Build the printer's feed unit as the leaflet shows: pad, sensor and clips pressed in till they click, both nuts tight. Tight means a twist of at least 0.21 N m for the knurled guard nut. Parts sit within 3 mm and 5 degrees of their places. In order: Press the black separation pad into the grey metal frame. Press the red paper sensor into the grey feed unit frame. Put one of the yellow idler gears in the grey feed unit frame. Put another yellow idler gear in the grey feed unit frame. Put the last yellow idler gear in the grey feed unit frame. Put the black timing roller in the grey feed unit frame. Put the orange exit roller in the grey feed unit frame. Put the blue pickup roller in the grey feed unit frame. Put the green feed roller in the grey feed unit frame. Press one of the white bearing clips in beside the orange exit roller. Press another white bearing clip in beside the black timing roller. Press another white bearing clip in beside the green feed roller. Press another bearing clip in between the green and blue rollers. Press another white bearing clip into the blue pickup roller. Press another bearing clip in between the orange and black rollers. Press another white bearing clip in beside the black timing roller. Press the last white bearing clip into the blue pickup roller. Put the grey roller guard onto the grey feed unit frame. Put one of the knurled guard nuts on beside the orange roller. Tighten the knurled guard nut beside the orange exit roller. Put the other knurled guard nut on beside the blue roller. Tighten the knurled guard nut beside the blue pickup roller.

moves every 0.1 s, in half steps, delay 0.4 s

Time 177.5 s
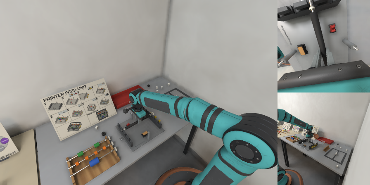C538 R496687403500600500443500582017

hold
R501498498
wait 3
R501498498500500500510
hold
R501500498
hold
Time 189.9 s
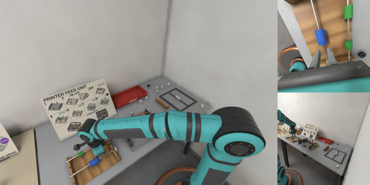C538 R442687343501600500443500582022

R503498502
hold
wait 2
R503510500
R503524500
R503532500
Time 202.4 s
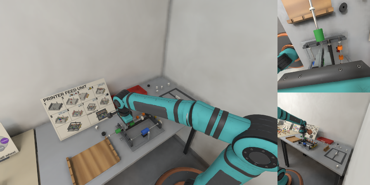C538 R479674383499600499443500582005

R519534508
hold
hold
hold
hold
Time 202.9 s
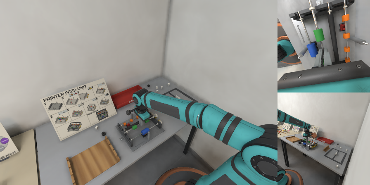C538 R502682394499600499443500582005

hold
R500498497
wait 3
R501508498
R501520498
R501524498
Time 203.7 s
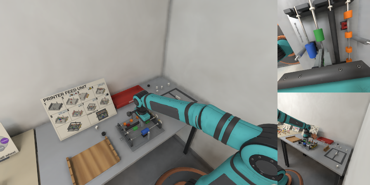C538 R502684394500600500443500582005

R500520500
R501514498
R501510498
hold
hold
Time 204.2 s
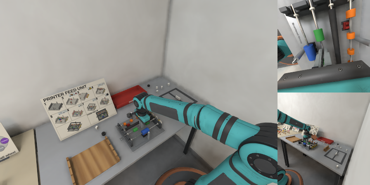C538 R502688394500600500443500582005

R501500498500500500511
hold
hold
hold
hold
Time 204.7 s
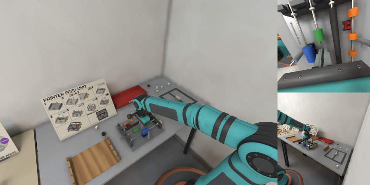C538 R502690394500600500443500582005

hold
R501476498
R500456503500498500500
R500450527500488500500
R500460559500474500500
R499472598500452500500
R499478625500434500515
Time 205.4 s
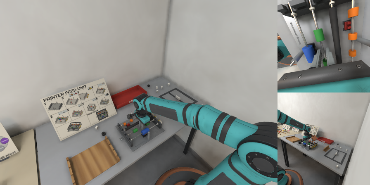C538 R502689394500600500443500582016

R499486639500424500500
R499492642502420501500
R499498642502420501500
R501502643503420500500
R500506645503422500500
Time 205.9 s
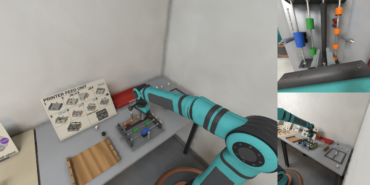C538 R502681406500600500427500568018

R499512642502422501500
R498520634502426501500
R498530619502432501500
R500538583502456501500
R499542546
